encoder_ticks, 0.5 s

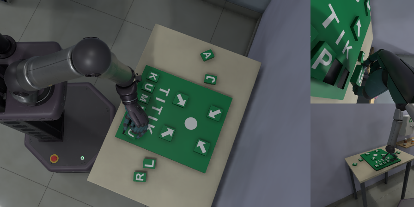R joints 5 48 13 123 85 -64 -71, 393 -141 57, -39 -59 -71, 83 -55 0, 28, tips 15 16 124, 16 74 125, 7 44 66, -10 40 58, -21 41 53. Torso joints 707. Base. Camera 479 -350 1395, 0 23 -97, 100 -2 0
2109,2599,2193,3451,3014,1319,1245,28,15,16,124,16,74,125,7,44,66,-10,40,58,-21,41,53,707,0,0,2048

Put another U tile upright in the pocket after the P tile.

2028,2644,2224,3459,2973,1283,1291,13,16,32,122,17,59,123,7,44,63,-11,42,57,-21,41,52,706,0,0,2048
